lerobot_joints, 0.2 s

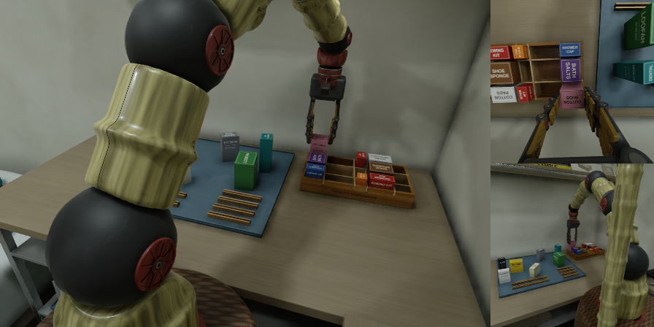R joints 26 35 20 62 0 63 -15, 687 -312 124, 0 0 -100, 18 98 0, 48. Torso joints 143. Base. Camera -209 -159 515, 87 7 -49, 9 -100 1
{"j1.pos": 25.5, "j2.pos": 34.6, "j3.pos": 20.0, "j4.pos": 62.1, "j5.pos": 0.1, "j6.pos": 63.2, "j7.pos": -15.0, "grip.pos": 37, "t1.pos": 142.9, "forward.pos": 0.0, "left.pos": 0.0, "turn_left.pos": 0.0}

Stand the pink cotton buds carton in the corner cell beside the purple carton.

{"j1.pos": 25.5, "j2.pos": 35.3, "j3.pos": 21.0, "j4.pos": 62.5, "j5.pos": 0.1, "j6.pos": 60.7, "j7.pos": -15.0, "grip.pos": 34, "t1.pos": 143.0, "forward.pos": 0.1, "left.pos": 0.0, "turn_left.pos": 0.0}
